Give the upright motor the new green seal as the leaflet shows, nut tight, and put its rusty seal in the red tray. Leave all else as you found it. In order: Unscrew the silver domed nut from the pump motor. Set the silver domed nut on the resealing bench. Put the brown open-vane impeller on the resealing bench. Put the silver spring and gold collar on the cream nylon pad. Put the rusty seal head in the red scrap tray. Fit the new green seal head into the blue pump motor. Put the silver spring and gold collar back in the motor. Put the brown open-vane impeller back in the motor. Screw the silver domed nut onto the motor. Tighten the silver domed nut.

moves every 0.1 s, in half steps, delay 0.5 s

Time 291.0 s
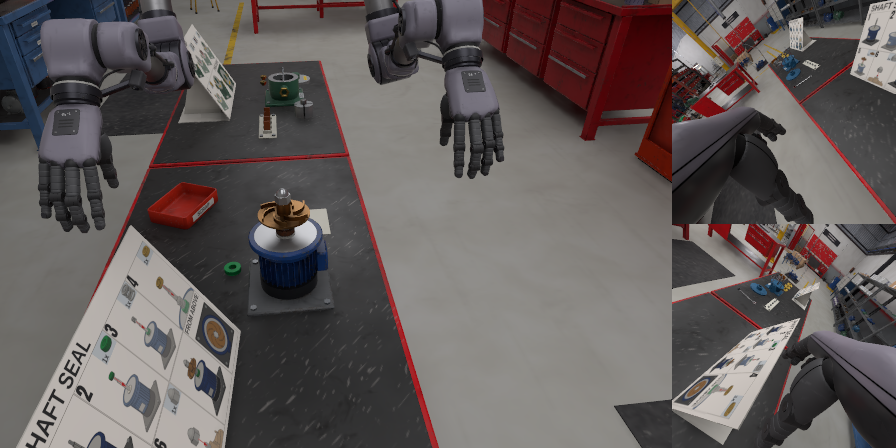C534 R414592404500600500513500401096t515488623i526605624m505606625r484606622l460602603e413573503 L550591439500600500487500599096t515512623i526395624m505394625r484394622l460398603e530578533

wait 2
Rr501490501l500498501
Rr504458494l505476507
Rr505437467l511447495
Rr503449447l512440467
Rr501478457l507462454
Rr500496479l501490466
Rr500499493l499501485
Rr500500495l500501494
Rl500500496 B498503501
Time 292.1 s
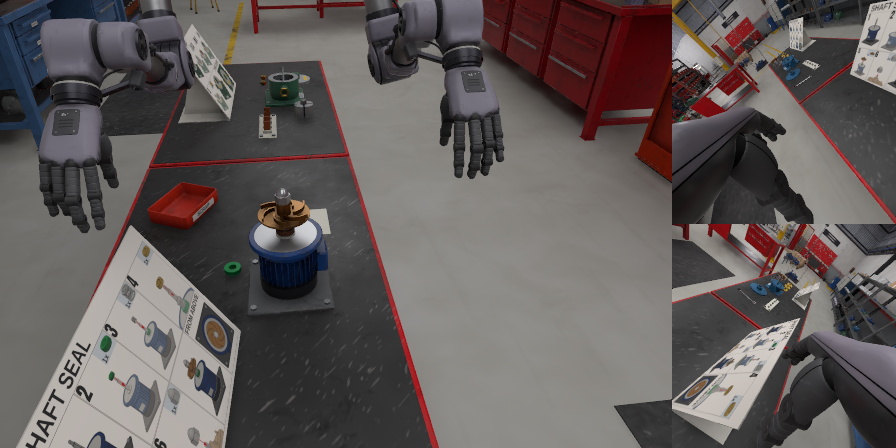C534 R414592404500600500513500401096t515488623i526605624m505606625r488562614l466575610e413573503 L550591439500600500487500599096t515512623i526395624m505394625r484394622l460398603e530578533

B494511505
B488521510
B482532515
B476542519
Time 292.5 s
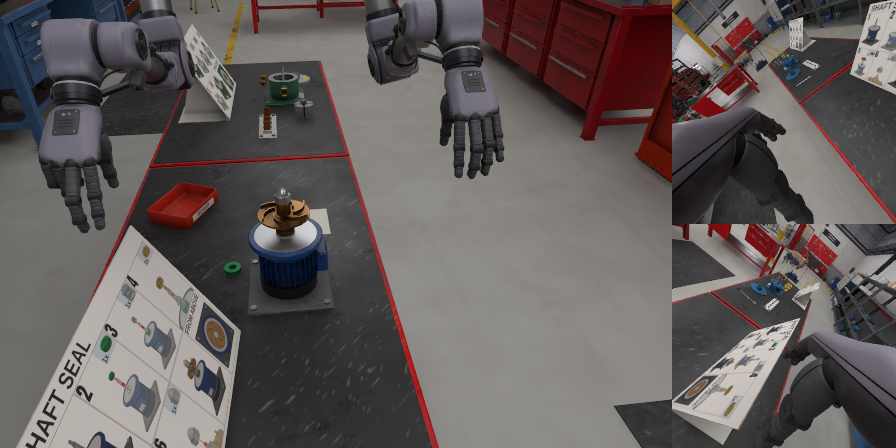C534 R414592404500600500513500401096t515488623i526605624m505606625r489539570l473538563e413573503 L550591439500600500487500599096t515512623i526395624m505394625r484394622l460398603e530578533

B472549522
B469554524
B466558527
B466559528
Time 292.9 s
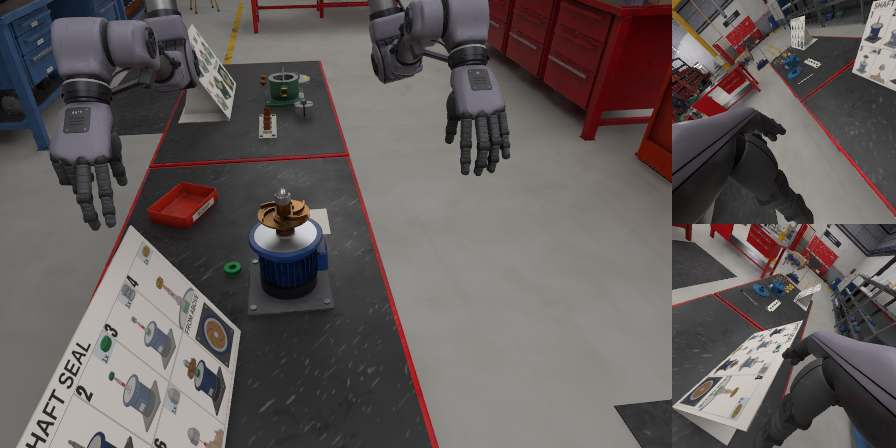C534 R419592406500600500514500401096t515488623i526605624m505606625r489540566l473538560e417573505 L555591443500600500486500599096t515512623i526395624m505394625r484394622l460398603e534578537

B467557526
B468555525
B471549523
B476542519
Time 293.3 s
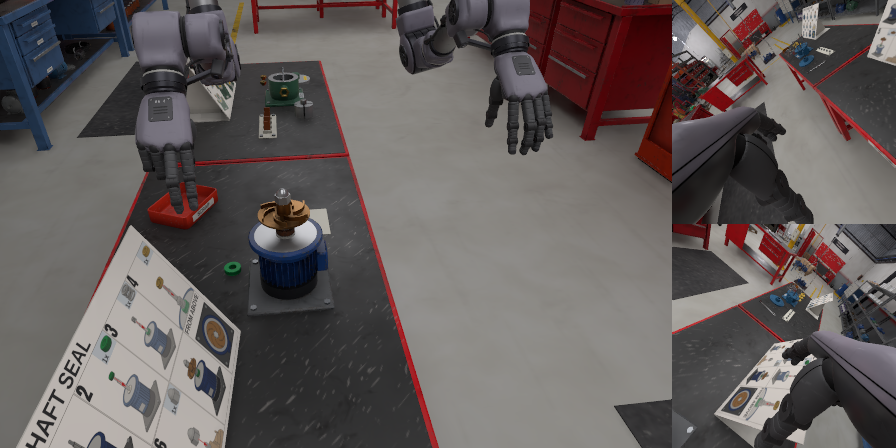C534 R447592418500600500520500402096t515488623i526605624m505606625r489540566l473538560e439573517 L580591463500600500480500598096t515512623i526395624m505394625r484394622l460398603e553578556

B481534515
B487524511
B493513507
hold
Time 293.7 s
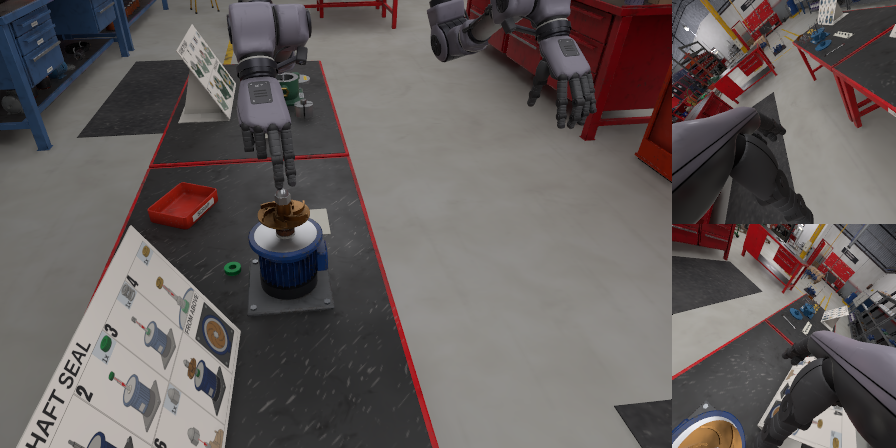C534 R480592436500600500528500404096t515488623i526605624m505606625r489540566l473538560e464573533 L610591491500600500472500596096t515512623i526395624m505394625r484394622l460398603e575578581

hold
hold
hold
hold
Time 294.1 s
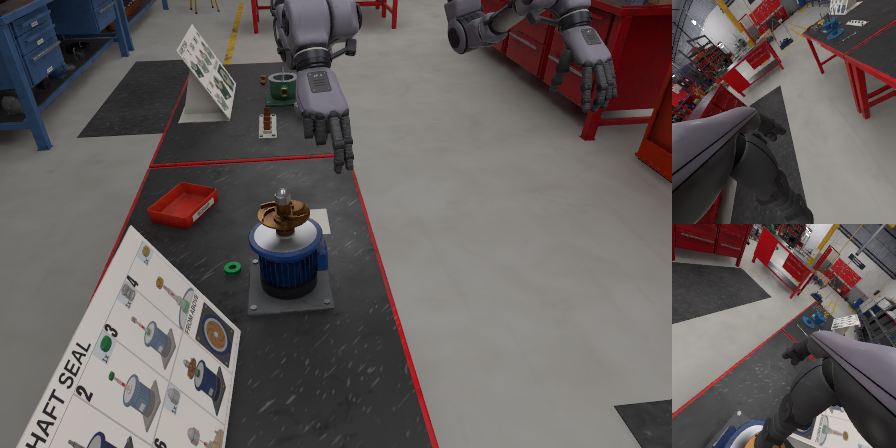C534 R499592447500600500532500405096t515488623i526605624m505606625r489540566l473538560e479573544 L625591508500600500468500595096t515512623i526395624m505394625r484394622l460398603e588578597

R485504502500504500500t500503501i500497501m500497500
R469510506500506500500t500507501i499493501m500493500
R447518513500510500500t500510501i499490501m500490500
R431522517500514500500t500510501i499490500m500489500
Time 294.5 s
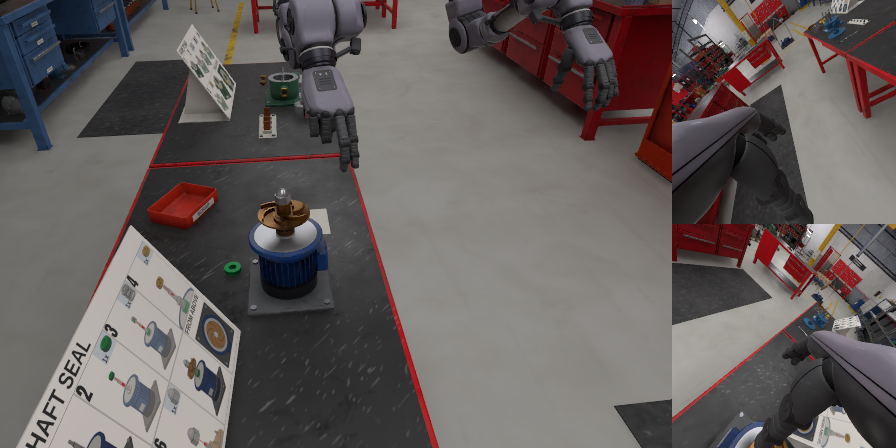C534 R501592448500600500533500405096t515488623i526605624m505606625r489540566l473538560e480573545 L627591510500600500467500595096t515512623i526395624m505394625r484394622l460398603e588578598

R423524519500518500500t500510500i499491500m500489500
R423524517500518500500t500510500i499490500m500489500
R434520516500514500500t500511500i499490500m500489500
R445516513500510500500t500511500i499490500m500489500
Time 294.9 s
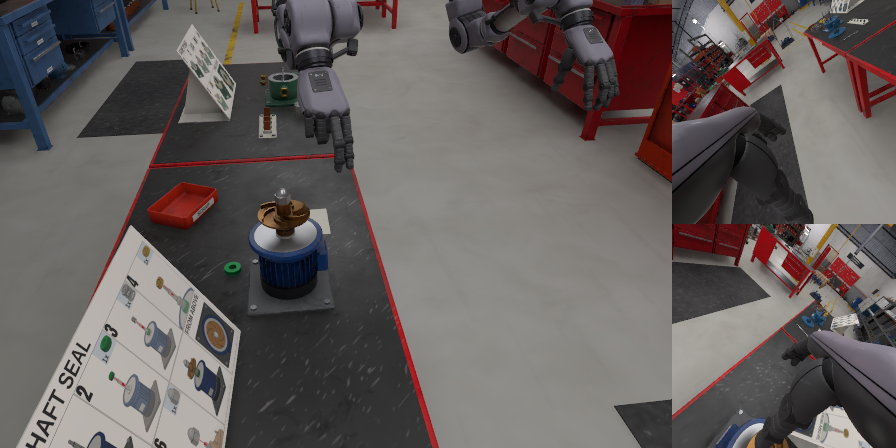C534 R498593449500600500530500405096t515491624i526602626m505603625r489540566l473538560e478574546 L627591510500600500467500595096t515512623i526395624m505394625r484394622l460398603e588578598

R465512507500508500500t500511500i499490500m500489500
R478508505500506500500t500510500i500496500m500495500
R489504503t500502500i500495500m500495500
R494502500t500503500i500496500
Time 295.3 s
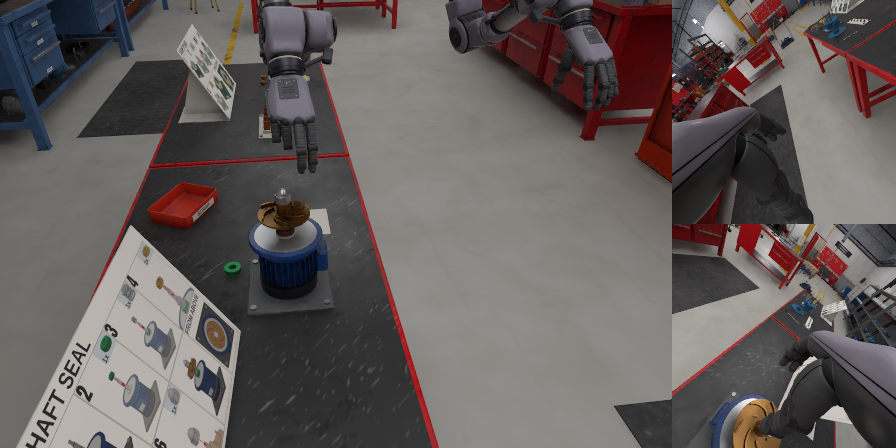C534 R483598453500600500519500402070t515504625i524589626m505589625r489540566l473538560e465578551 L627591510500600500467500595096t515512623i526395624m505394625r484394622l460398603e589578599

Rt500504499i500496499m500497499
Rt501519496i499490498m500491497r500500498l500500498
Rt500501500i500500499m500499500r500501500l500499500
Ri500502501m500502501r500500501
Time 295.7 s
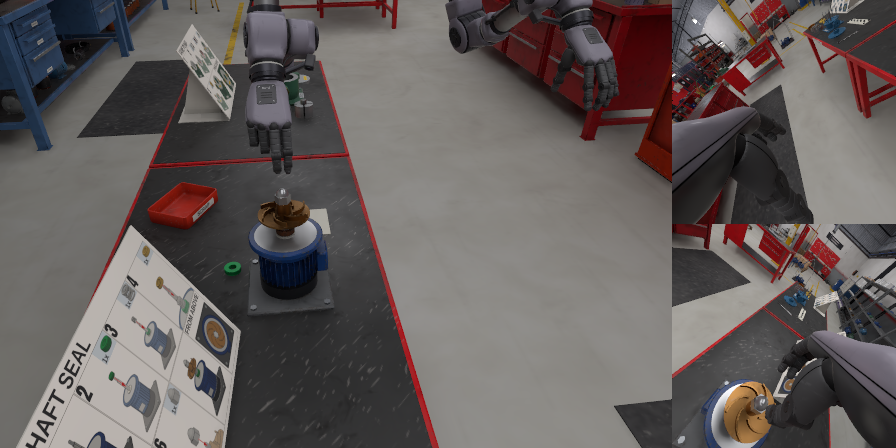C534 R475600455500600500513499401044t515517625i523577626m505576625r489540566l473538560e458580554 L627591510500600500467500595096t515512623i526395624m505394625r484394622l460398603e589578599

R500502500r500500501l500500501
R499514502
R499532502
R499550502
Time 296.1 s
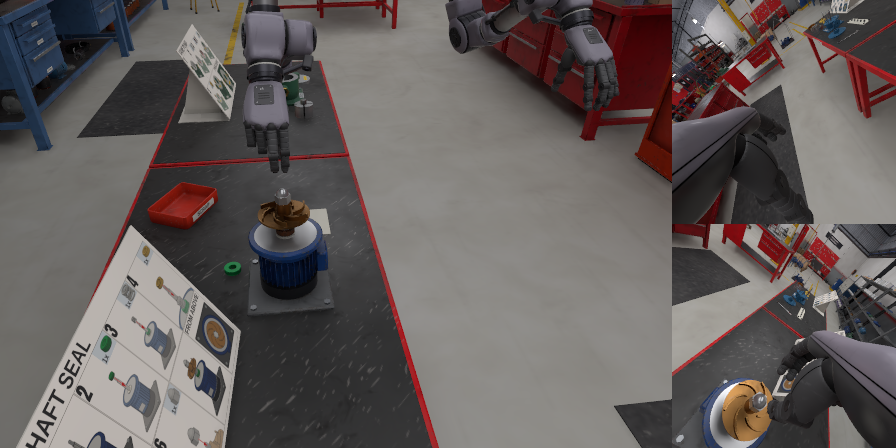C534 R474601455500600500513499401032t515524624i523571625m505572624r489540566l473538559e457580554 L627591510500600500467500595096t515512623i526395624m505394625r484394622l460398603e588578599

R499562502
R499562502
R499554502
R499538502
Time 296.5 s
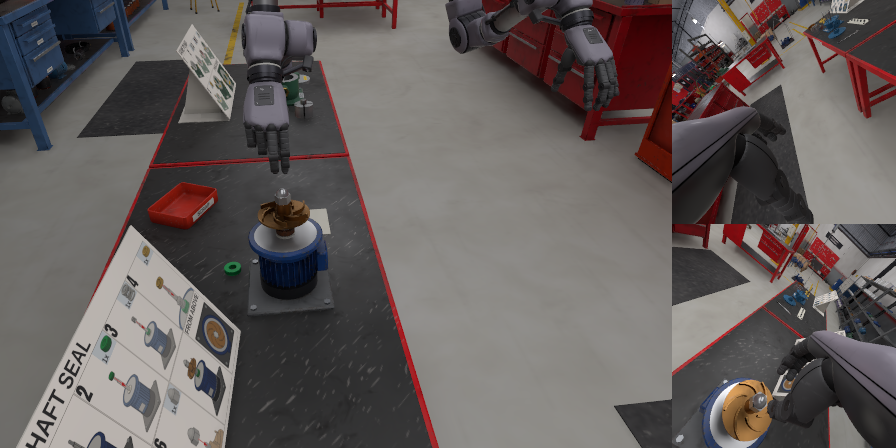C534 R474602455500600500513500401037t515521624i523573626m505573625r489540566l473537559e457580554 L627591510500600500467500595096t515512623i526395624m505394625r484394622l460398603e588578598

R500522500
R500512500
R500506500
hold
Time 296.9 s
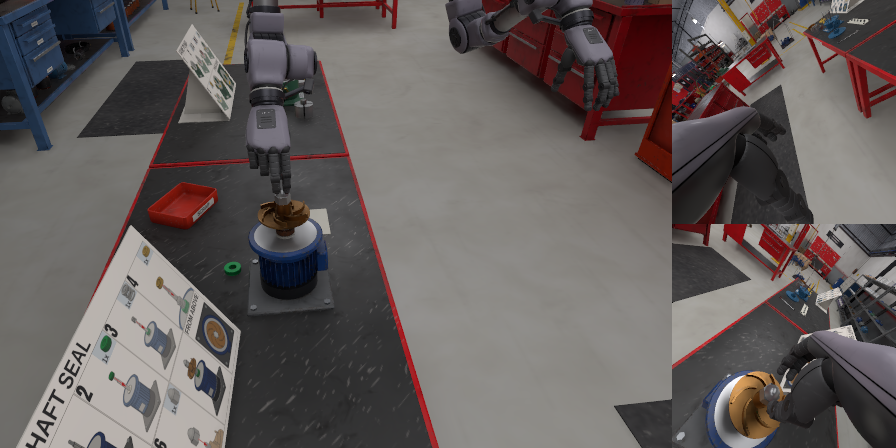C534 R474613455500600500513500401037t515521624i523573626m505573625r489540566l473538559e456581558 L627591510500600500467500595096t515512623i526395624m505394625r484394622l460398603e588578598

hold
R500500500500498500500t500503500i500497500m500499500
R500500500500494500500t500506500i499493500m500495500
R500500500500492500500t500509500i499490499m500492500
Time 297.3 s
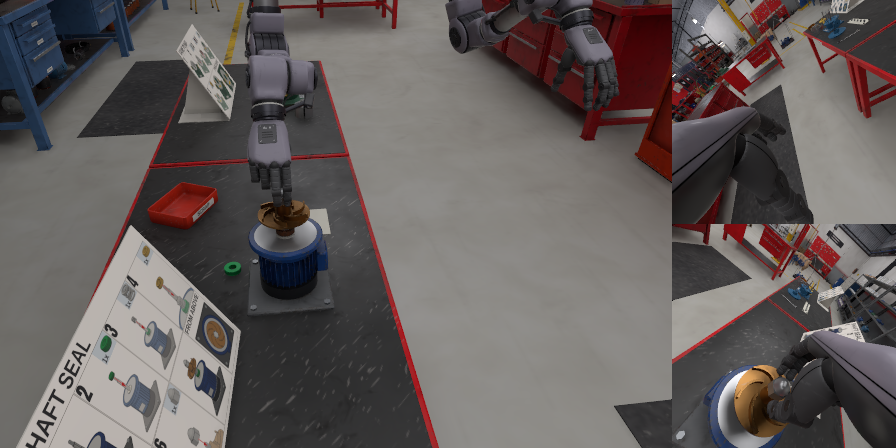C534 R474619455500600500513500401037t515521624i523573626m505573625r489540566l473538559e457581559 L627591510500600500467500595096t515512623i526395624m505394625r484394622l460398603e588578598

R500498500500492500500t500510500i499493499m500490500
R499500502500490500500t500504500i500499499m500495500
R499500502500486500500t501507498i499494499m500497499
R498500501500474500500t503526490i499484495m500488494r500500497l500500498
R498500501502460501500t505541479i498475491m500480490
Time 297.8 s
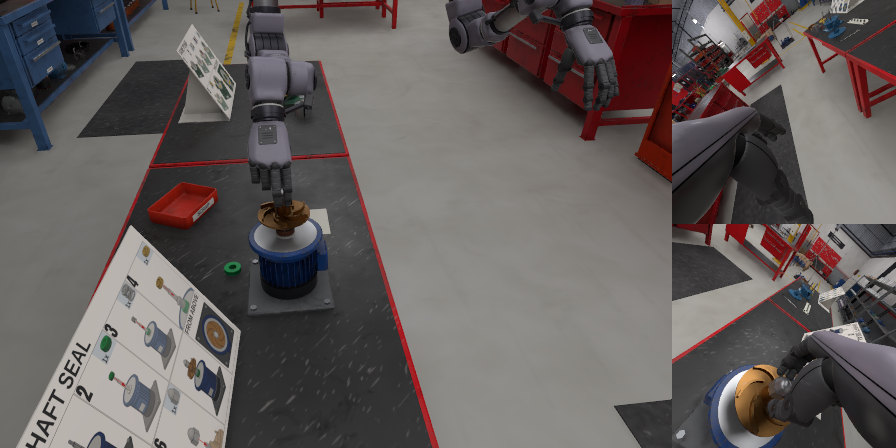C534 R474620456500600500515500401033t515523624i523570626m505572625r489540566l473538559e456581559 L627591510500600500467500595096t515512623i526395624m505394625r484394622l460398603e588578598

R498500501502440501500t505544475i498473489m500478488r500500497l500500497
R498500499500420500500t505544475i498472488m500477488r500500497
R496500499501406498500t505543476i498473489r500500497l500500498
R496500499501396498500m500477489r500500497l500500498
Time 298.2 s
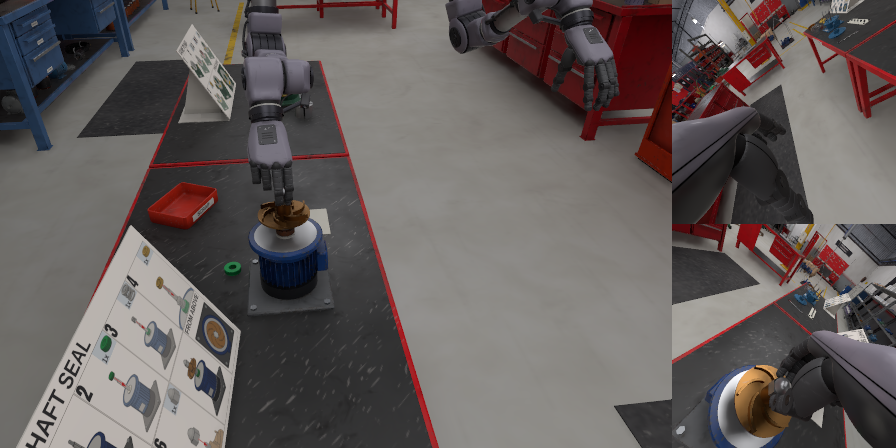C534 R474619455500600499522499403023t515529625i522568626m505567626r489540566l473538559e454581558 L627591510500600500467500595096t515512623i526395624m505394625r484394622l460398603e588578598

R497500497500392500500r500500497l500500498
R499500498500392500500
R499500498501402498500t504542476r500501497l500501498
R499500498502416499500
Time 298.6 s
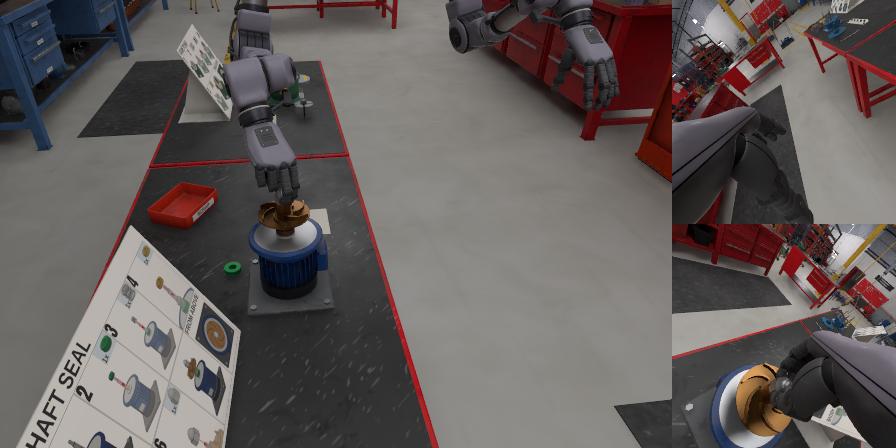C534 R474620456499600500559500419018t516532624i522565625m505565625r489540562l473538556e446578553 L627591510500600500467500595096t515512623i526395624m505394625r484394622l460398603e588578599

R501498498502450501500t504541477i498474490m500478489l500501498
R502498501500480500500r500501499
hold
Rt503535483i498479492m500481492r500501499l500501499
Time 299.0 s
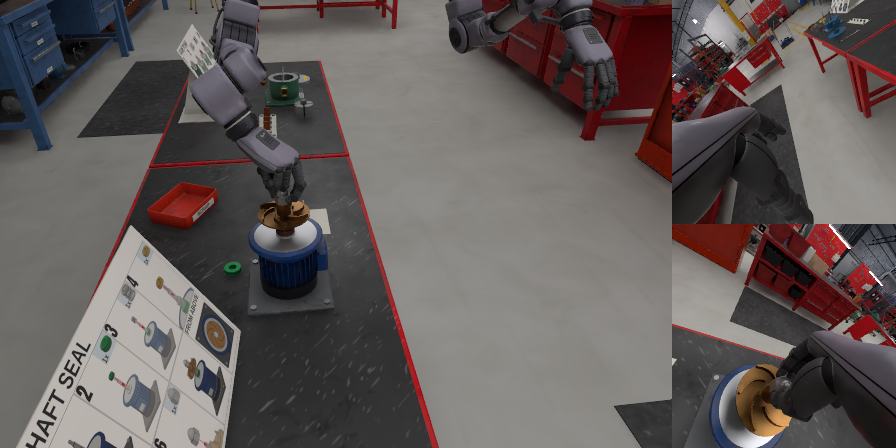C534 R473620456499600499598501482018t516532624i522565625m505565625r489540559l473538554e442570537 L627591510500600500467500595096t515512623i526395624m505394625r484394622l460398603e588578599

R501500498t502524490i499485495m500487495
R502500499t500509498i500495499m500495499
Rt500501500i500501500m500500499r500499501l500499501
R504500499t500501500m500501500
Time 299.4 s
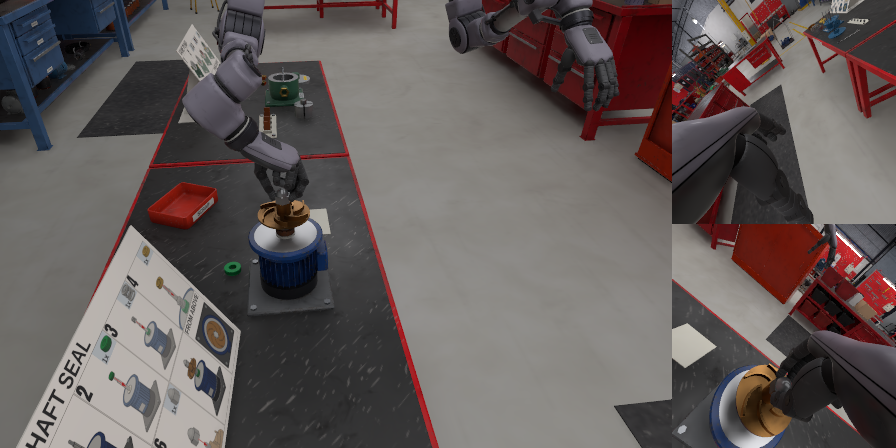C534 R473620456500600500598500521018t516532624i522565625m505565625r488541556l473539552e448563526 L627591510500600500467500595096t515512623i526395624m505394625r484394622l460398603e588578598

R504500499t500501500i500501500m500501500
R506500500t500501499i500501500m500501500
R509500498500502500500t500499499i500503500m500503500
R513500489500514500500t500494499i501506500m500507500r500500503l500500502
R520500478500528500500t499491499i501508499m500509500r500499505l500499504
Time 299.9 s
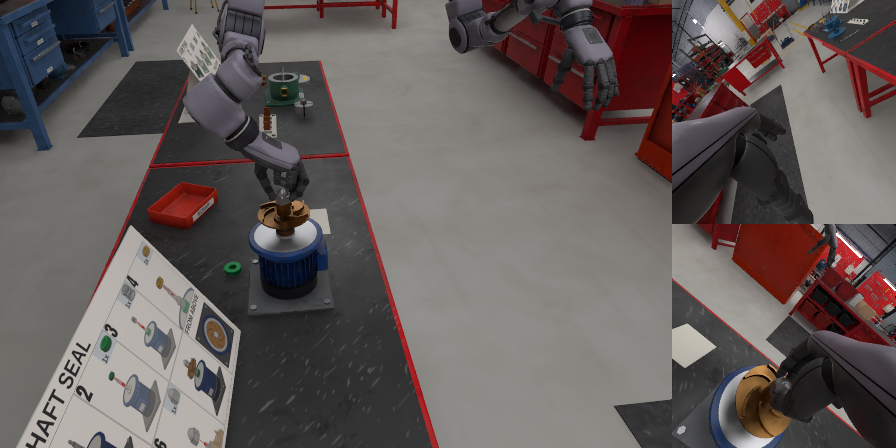C534 R473620456500600500598500521021t515529624i522566626m505566625r488542556l472539551e448563526 L627591510500600500467500595096t515512623i526395624m505394625r484394622l460398603e588578598

R529500475500536500500t499492499i500505499r500499506l500499505
R536500480500536500500t499496500i500502500m500502500r500499506l500499505
R537500493500538500500t499500500m500499500
R534500505500538500500t500502500r500500503
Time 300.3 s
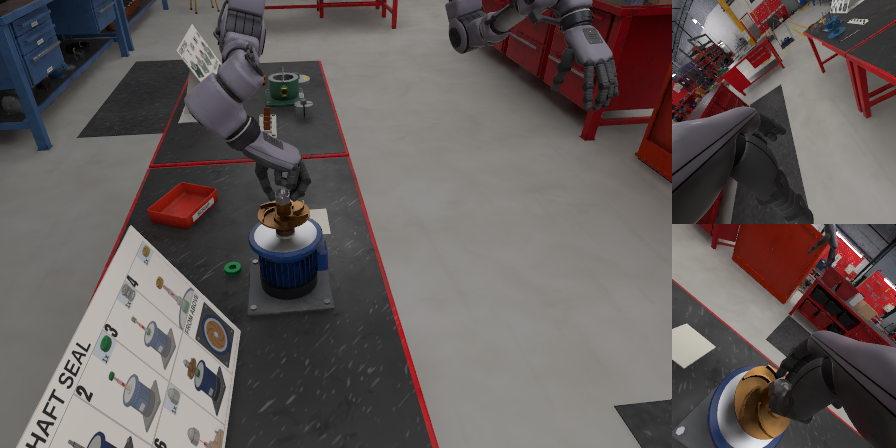C534 R474620455500600500598500521026t516526624i522568626m505568625r488541557l473539552e448563526 L627591510500600500467500595096t515512623i526395624m505394625r484394622l460398603e588578598

R524504519500536500500t502506500
R513504528501536498500t506509501
R497506534502538499500t511508501
R480508536502540501500t513503501
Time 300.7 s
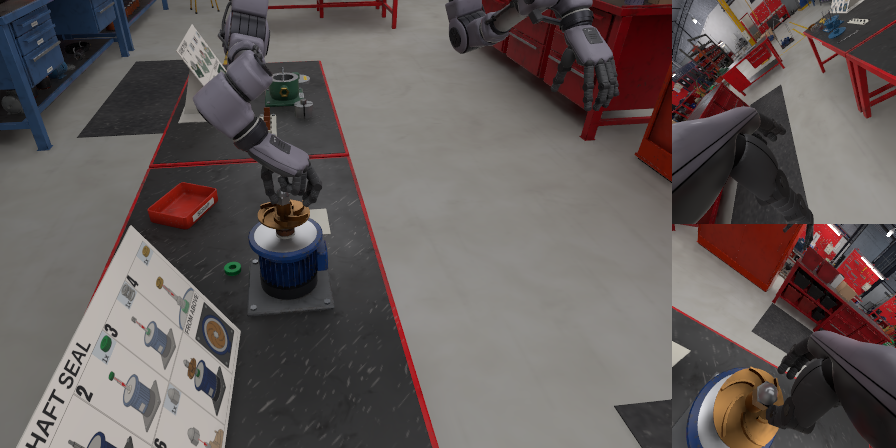C534 R479619451500600500600500499046t514514624i523575625m505576625r489540563l473537557e451565528 L627591510500600500467500595096t515512623i526395624m505394625r484394622l460398603e588578598

R462506519501540502500t510495502
R455504499500538500500t504493502
R458502479500536500500t500492501
R467500469500536500500t497493501
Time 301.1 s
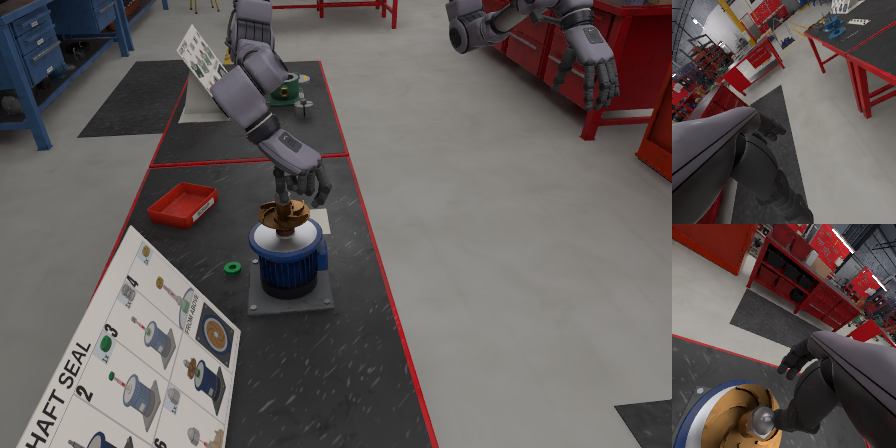C534 R484618451500600499596500473040t505519623i523574625m505575625r489540566l473537559e451571536 L627590510500600500467500595096t515512623i526395624m505394625r484394622l460398603e588578598

R481500460499538502500t496494500
R497498458498536501500t495499500
R515498465498536499500t494503499
R525498476498536499500t495508499
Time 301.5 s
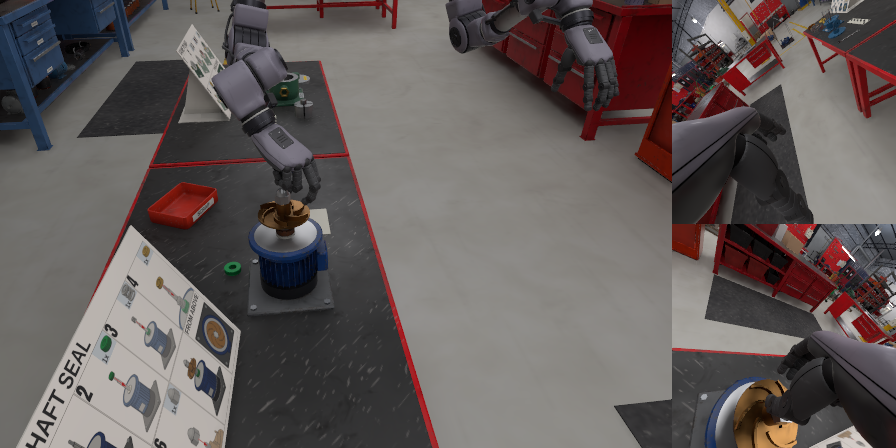C534 R480619456500600500587500451034t521525624i523574625m505575625r489540566l473537559e446575545 L627591511500600500467500595096t515512623i526395624m505394625r484394622l460398603e589578599

R531498492500536500500t498512499
R531500508500538500500t503513500
R523502524500538500500t508512500
R511506538500540500500t510504501
